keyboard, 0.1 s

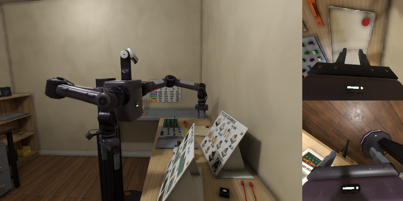R -200 399 779, 0 100 0, -65 0 76, 110. L 452 422 1617, 0 100 0, 94 0 -34, 38. Base. Camera 545, 0 15 99, 100 3 0

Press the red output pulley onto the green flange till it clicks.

R> w1 L> w1 B 13 19 0.0
